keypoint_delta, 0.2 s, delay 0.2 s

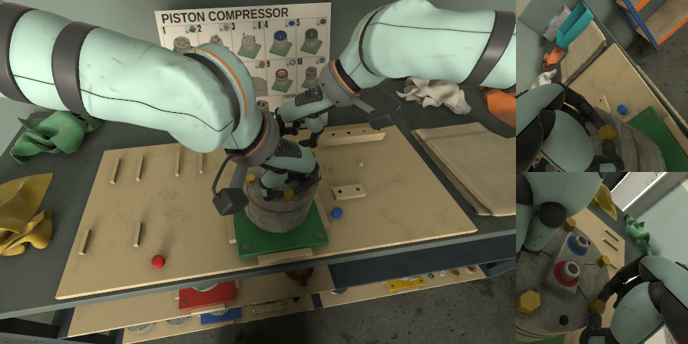R 60 299 298, 1 100 0, -99 1 16, 8, tips 14 23 90, 15 50 92, 6 37 55. L 47 300 198, -1 100 0, -95 -1 -32, 7, tips 14 -24 90, 15 -51 91, 5 -36 54. Base. Head -1 37. Camera 460, 0 78 63, 100 0 0

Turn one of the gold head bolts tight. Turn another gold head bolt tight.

R499499499489501513508501485t501509498i501492497m500500502 L498499499514501491489500511t500497501i500502500m500499508 B500500500
